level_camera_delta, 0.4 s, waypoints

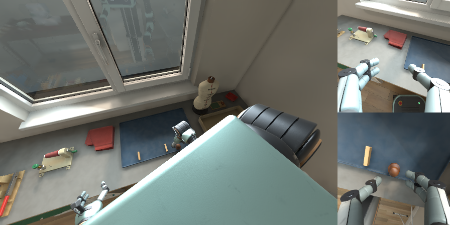R 73 811 278, 0 100 0, 81 0 59, 51, tips 0 -35 146, 12 33 147, -12 33 147. L -342 633 -2, -42 63 65, 84 -1 55, 63, tips 0 41 145, 12 -39 146, -12 -40 146. Base. Head -35 56. Camera 906, 0 83 56, 100 0 0

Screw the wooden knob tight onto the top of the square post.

R500549500500500500501t500500500i500499500m500499500 L500500500500500500501t500500500i500500500m500500500 B500500500
